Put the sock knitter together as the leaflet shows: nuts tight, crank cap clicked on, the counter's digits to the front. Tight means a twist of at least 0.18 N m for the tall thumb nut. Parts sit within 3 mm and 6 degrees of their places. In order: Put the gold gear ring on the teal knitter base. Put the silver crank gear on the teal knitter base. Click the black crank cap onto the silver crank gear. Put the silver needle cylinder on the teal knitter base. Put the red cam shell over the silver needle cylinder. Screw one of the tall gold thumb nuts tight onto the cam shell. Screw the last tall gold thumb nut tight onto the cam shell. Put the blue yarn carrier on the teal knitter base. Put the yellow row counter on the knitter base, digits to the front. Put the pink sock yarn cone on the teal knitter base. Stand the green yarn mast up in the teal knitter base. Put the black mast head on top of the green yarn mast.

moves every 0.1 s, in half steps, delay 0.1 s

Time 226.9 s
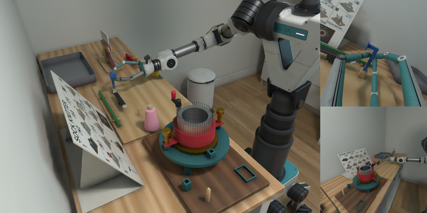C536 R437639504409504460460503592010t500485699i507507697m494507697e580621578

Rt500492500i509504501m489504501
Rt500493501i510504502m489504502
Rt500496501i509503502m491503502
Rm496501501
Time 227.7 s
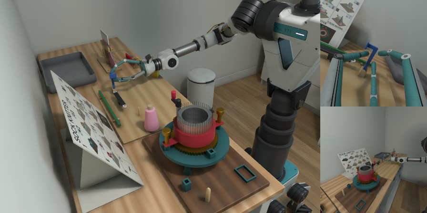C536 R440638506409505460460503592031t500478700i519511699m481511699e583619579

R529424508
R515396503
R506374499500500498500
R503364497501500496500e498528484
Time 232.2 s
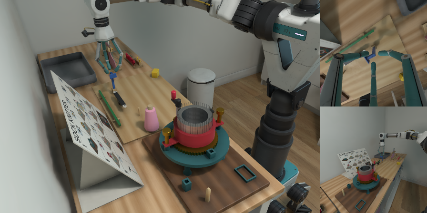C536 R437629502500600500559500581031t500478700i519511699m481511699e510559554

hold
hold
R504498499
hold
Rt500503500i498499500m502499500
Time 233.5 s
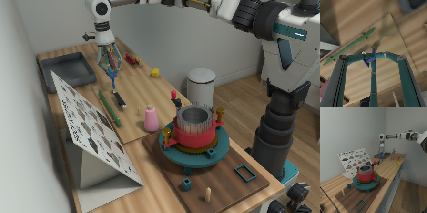C536 R437632502500600500559500581008t500491699i508505699m490506699e510559555

R504476499m515490493
R504456499t500511496i487492494
R501438498m514489493e501478494
R505430495500498500500i486493494
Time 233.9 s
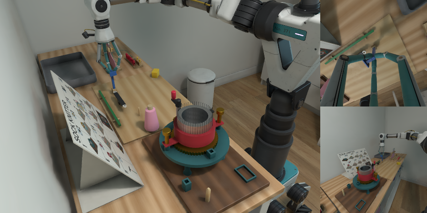C536 R437626502500600500559500581006t500491699i508504698m492507698e510558554

R519428477500484500500t500512495m515489493
R538430454502466500500m515488493
R557432427502448500500t500513495i485492494
R569430410500436500500m516487492
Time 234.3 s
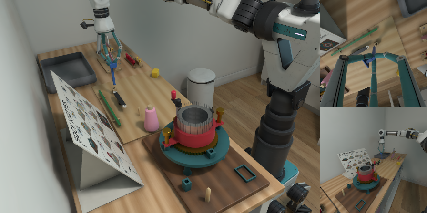C536 R441615496500600500545500589006t500491698i507504698m491506699e510553553

R577430401500428500500
R579430401500426500500i485492493m517487492e490468474
R579432401500426500500e488462468
R579432401500426498500t500514495i484492493m517486492
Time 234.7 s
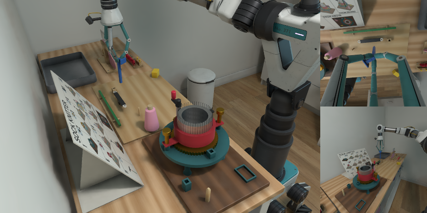C536 R454603479499600500504500600006t500491698i507504698m491506699e508548548

R579432401500426498500m518486491
R579432399500426498500t500515494i484491493
R577432399500426498500
R579432399500426498500e484458440
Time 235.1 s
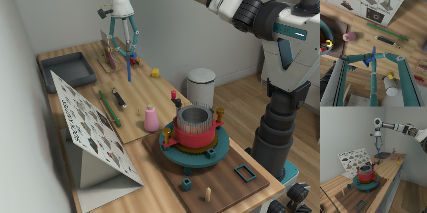C536 R467592462500600500460499592005t500491698i507504698m491506699e505541539

R579432399500426500500e487454437
R579432399500426500500e490452432
R579432401500428500500e491454428
R577432401500428498500e491456420
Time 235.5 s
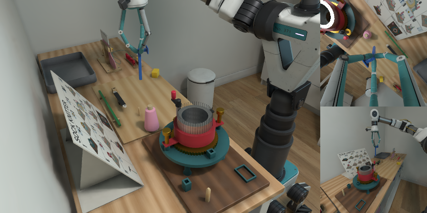C536 R480581445499600501425499566005t500491698i506504698m491506699e503532527

R577432401500426498500e493460417
R577432401500426498500e496462415
R579434399500426500500i484492493m518485491e499464410
R579434399500426500500e506460406
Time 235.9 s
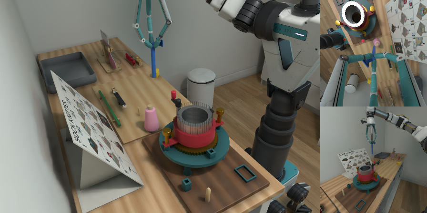C536 R493569428500600501404500527005t500491698i506504698m491506699e502524511

R579432399500426500500e519450409
R579432401500426498500e527448407
R579432401500426498500e537444407
R579432401500426498500e541450404
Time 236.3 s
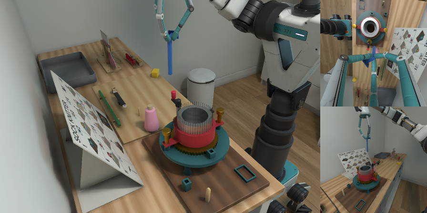C536 R506558411500600501401500483005t500491698i506504698m491506699e507514494

R577434399498428500500e544454401
R579436399498426500500e553456403
R580450397498424500500e552468399
R581474399500424500500e544486399
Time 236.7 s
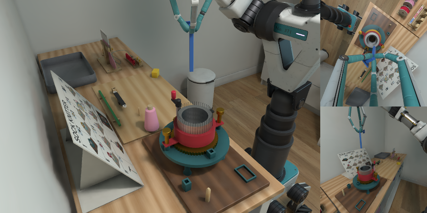C536 R520547393500600500418500442005t500491698i506505698m491506699e516506476

R571524411500434500500e517512418
R555572429500448500500e493530444
R535610457498466500500m518484490e470542476
R519628477498482500500e459548493
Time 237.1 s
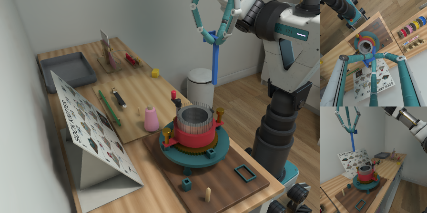C536 R530556380500600501443501418005t500491698i506504698m491506699e518509464

R508636492e454552505
R506638499e455552509
R504638499e451562503
R506634501t499515495i485492494m518485491
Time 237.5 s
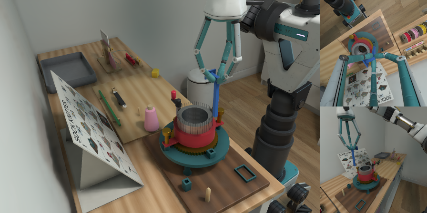C536 R530580379499600500445500417005t500491698i506504698m491506699e511517465

R506624499500500498500
R504608499
R504582499
R502556500
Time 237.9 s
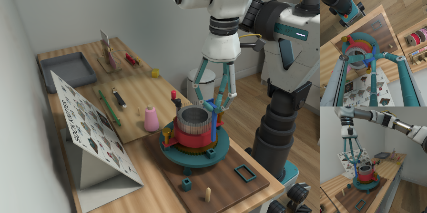C536 R530600379500600500445500417005t500491699i506504698m491505699e505527464

R504532499
R504518499
hold
hold
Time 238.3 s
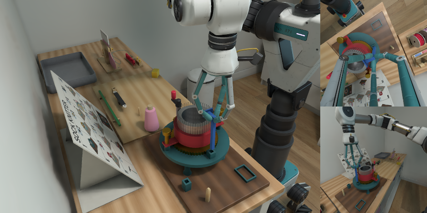C536 R531605379500600500445500417005t500491699i506504698m491505699e504529463

Rt499515494i486492494m519485490
hold
hold
R504504499503496503500
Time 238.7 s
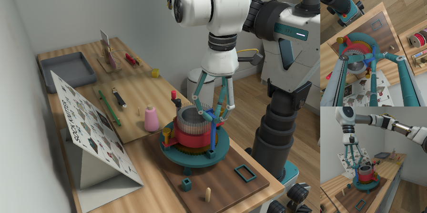C536 R531605379500600500445500417005t500491699i506504698m491505699e504529463

R505508497506492507500
R507512494508492506500
R507512494505494505500t499515494i487492494e508500482
R505512497503496503500e505500488
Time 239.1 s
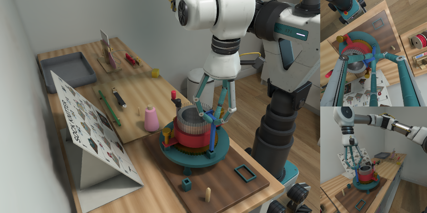C536 R531607378497600504448502414005t500491699i506504698m491505699e505529460

R504510499
R502506500
R502506500
hold
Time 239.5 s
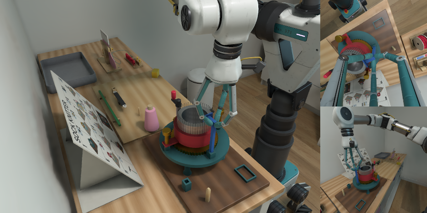C536 R531609378496600504449501414005t500491698i506504698m491506699e505529459

Rt499516494i488493495
Rt499516494
Rt499515494
Rt499515494
R504500499t499515494
R504510499t499515494
R504520501t499516494
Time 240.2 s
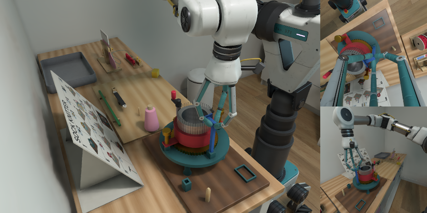C536 R531610378496600504449501414005t500491698i506504698m491506699e505529459

R502524501t499516494
R502520500t499515494m519486490
Rt499515494
Rt499515494m519485490
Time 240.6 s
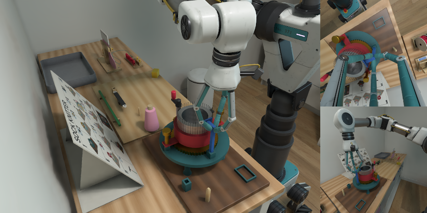C536 R531614378496600504449501414005t500491698i506504698m491506698e504531459

Rt499515494
Rt499515494
Rt499515494
Rt499512496i491495497m514489493
Rt500504499i497498499m505496498
Rt500499500i501500500m499500500
Rt500499500i501500500m499500500
Rt500498500i501501500m499501500
Rt500498500i502501500m499501500
Rt500494500i506504500m495503500
Rt500488500i512506500m490505500
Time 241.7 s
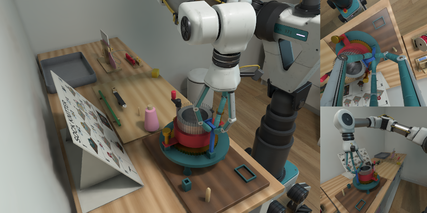C536 R531614378496600504449501414012t500487699i509506699m489508699e504531459

Rt500484500i515508500m486507500
Rt500486501i514507501m488506501
hold
hold
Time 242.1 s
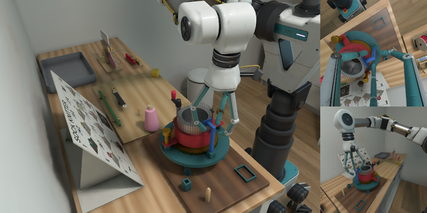C536 R531614378496600504449501414047t500470699i526515699m474515699e504531459

Rt500499500i501501500
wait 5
R504494499
R504478499
R504458499
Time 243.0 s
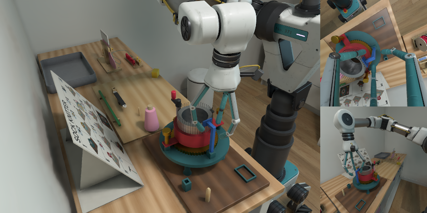C536 R531613378496600504449501414051t500468700i528516700m473516700e505531459

R503436497
R503424503500502500500e513468511
R495424530500516500500e508462533
R487438565500532500500e494464571
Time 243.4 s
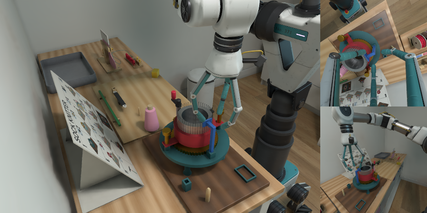C536 R531601379496600504447501415051t500468700i528516700m473516700e506526461

R476468598500550502500e479476604
R469496620498560500500e473490621
R465514630499566502500e474498632
R466520634499566502500e479506637
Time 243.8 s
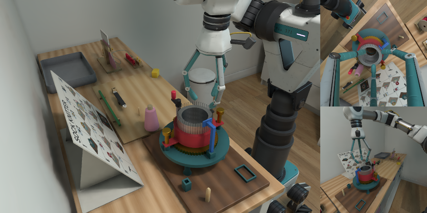C536 R525598398497600503423500437051t500468700i528516700m473516700e503522481

R468520635500566502500e487510635
R468522633500566500500e494516639
R467520631500568500500e501520642
R468522633498568500500e508532644
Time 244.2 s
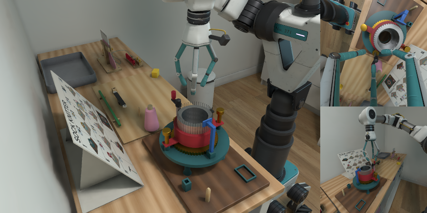C536 R519602421498600503404499472051t500468700i528516700m473516700e501524505

R468520633500568502500e514538645
R468522633500568502500e522546645
R467520631500568502500e530554643
R467520631499566502500e538566643
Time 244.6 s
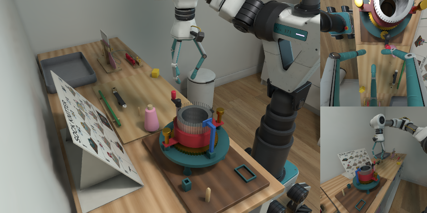C536 R513607444498600503401498512051t500468700i528516700m473516700e505531530

R468520633500566502500e544578640
R466520634500566502500e552588634
R466522634500568500500e561600627
R466522632500568500500e562618615
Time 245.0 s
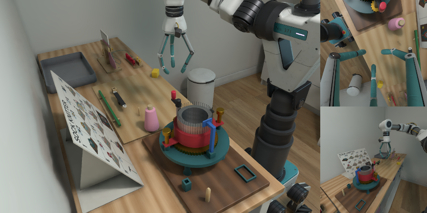C536 R506610468499600502414498550051t500468700i528516700m473516700e513545554

R467520631500568500500
R466520632502566501500
R466520632502566501500
R466520632502566501500
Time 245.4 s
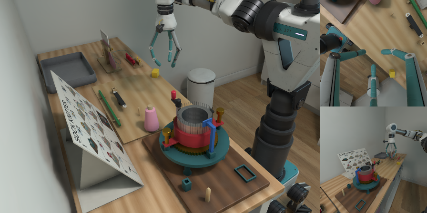C536 R500614491500600501440499580051t500468700i528516700m473516700e525566571

R466520634502568500500
R466520634500568500500e588584549
R466520635502568500500e589560545
R466520635502568501500e585536537
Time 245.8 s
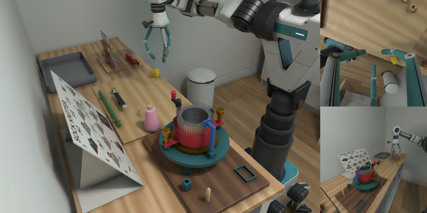C536 R494619513501600500477500597051t500468700i528516700m473516700e540582580

R466520635502568501500e582518534
R467526629502564501500e580500532
R473552609502554501500e577482531
R480580581502540501500
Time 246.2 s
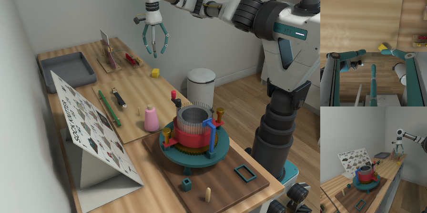C536 R488624536502600500515500599051t500468700i528516700m473516700e553583585

R488598546502524501500
R496596519
R501578504
R504556499
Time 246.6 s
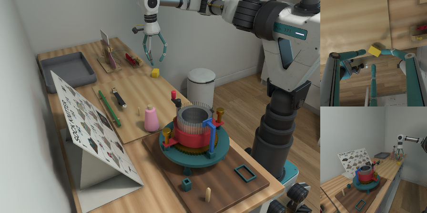C536 R486641542502600501525499597051t500468700i528516700m473516700e560582587

R504532499
R501518498
Re507478503
Re500478502
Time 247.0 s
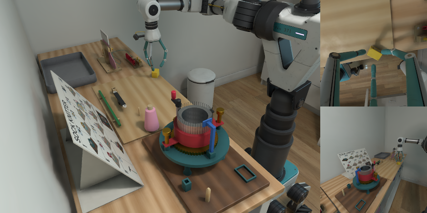C536 R486646542501600501525499597051t500468700i528516700m473516700e561582588

hold
hold
hold
R502516500499500502500
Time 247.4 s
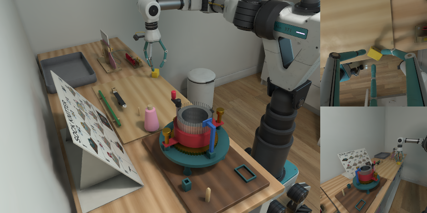C536 R486646542501600501525499597051t500468700i528516700m473516700e561579588

R504534501
R504546501
R504542499500498502500
R502528500
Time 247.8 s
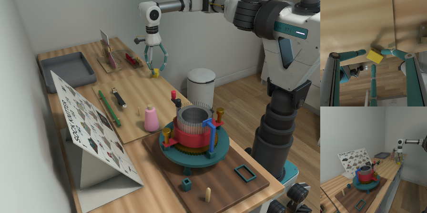C536 R486653542500600500525500597051t500468700i528516700m473516700e562579588

hold
hold
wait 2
Rt500506500i495497500m506497500
Rt500512500i490494500m510494500
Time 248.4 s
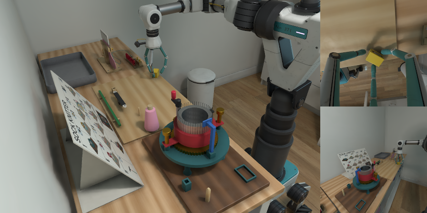C536 R486655542500600500524500597051t500468700i528516700m473516700e562579588

Rt500505499i494497499m506496499
Rt500501500i499500500m501499500
Rt500503499i497498499m504498499
Rt500511498i488493497m513493497
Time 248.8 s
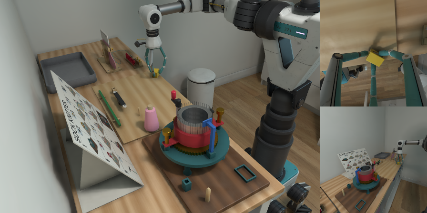C536 R486655542500600500524500597036t500475699i521513699m479512700e562579588

Rt500517495i480489493m520489493
Rt500517495i478488492m522488492
R501486498
R501466498t500512497i478490493m522489492e498506499
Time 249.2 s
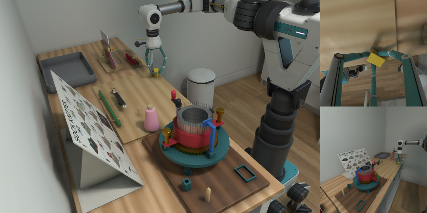C536 R486655542500600500524500597027t500482698i519510699m481510699e562579588

R508446484500506500500
R519434460500516500500
R532436429500530500500t500511496i480491493m521491492
R543444403500540500500t500510497i481492494m520492493e468498493
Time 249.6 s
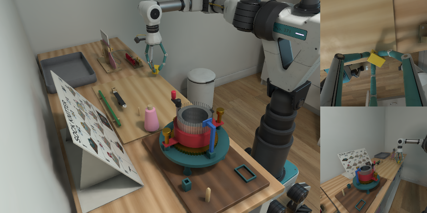C536 R487646538500600500529500596027t500482698i519510699m481510699e561579588

R549454388500546500500t500509497i482493494m518493493e456498488
R552460381500548500500i480493494m520491493
R553462378500550498500
R553460376498550499500t500509497i479492493m522491492
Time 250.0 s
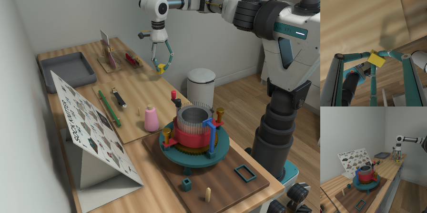C536 R495639519499600501554500584027t500482698i519511699m481510699e551577585

R553460378498550499500
R554460380500550500500
R554462380500552498500t500510497i477492492m523491492
R553460378500552498500m524491492
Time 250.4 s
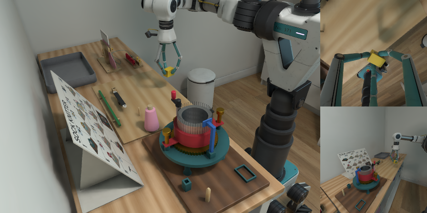C536 R504632499499600501576500565027t500483698i519511699m482510699e535572578

R553460378498552499500m524491491
R553460378498550500500i476492492m523492492
R553462378498550500500i477492492e397460403
R553460378500550498500e403450394
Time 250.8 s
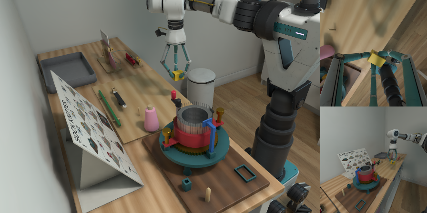C536 R513626478499600500592500539027t500483698i519511699m481510699e515566562

R554460380500552498500
R554460380500552498500
R556462380498550500500
R553460378498550500500
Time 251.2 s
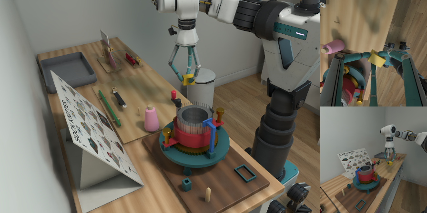C536 R522619457500600501599500510027t500483698i519511699m481510699e500556538

R553460378498550500500t500509498i476492492m524493492e457444364
R554460380500550498500e470442365
R554462380500550498500t500508498i477493492e483442366
R553462378498550499500t500507498i478494493m522494493
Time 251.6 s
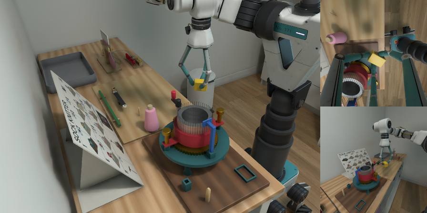C536 R530613436500600501598500481027t500483698i519511699m482511699e493545512

R553462378498550500500t500505498i479495493m521494493
R554460380498550500500t500504499i480495494m520495494
R554460380500550500500i481495494m519495494
R554460380498550500500t500505499i479494493m521495493
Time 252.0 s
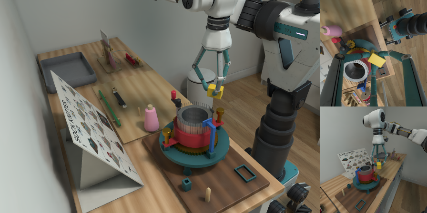C536 R539606415500600501588500452028t500482698i519512699m481511699e495536488

R554464380498550500500
R553464378498550500500i479495493e546456390
R553478378498550500500i480495493
R554498380498550500500t500504499i480495494e555470394
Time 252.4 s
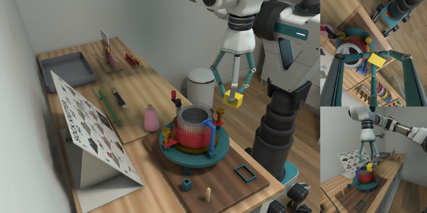C536 R548600394500600501570500428028t500483698i519512699m481511699e503528467

R551532393498544499500i481495494m520496494e565456410
R541568412498536499500t500503499e578434430
R527600440498526500500e574438447
R513620466498516500500e555466454
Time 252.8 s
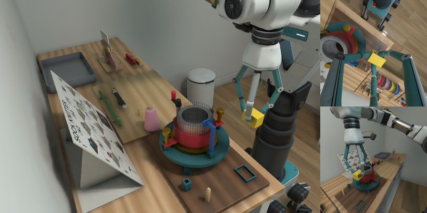C536 R556607376501600501550501413028t500482698i519512699m481511699e516519452

R505630486t500504499i480495493m521495493e530496460
R500632498t500505499i478494493m522495493e515514461
R502624501e511522460
R502610501i478495493e511526460
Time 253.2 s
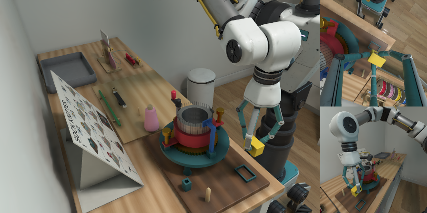C536 R557629373500600501545500411028t500482698i519512699m482511699e521519444

R502588501t500504499i479495493e508526465
R502562501t500503499i480495494m521496494e506520474
R502538501i481495494m520496494e505510485
R504522499m519496494e502506491
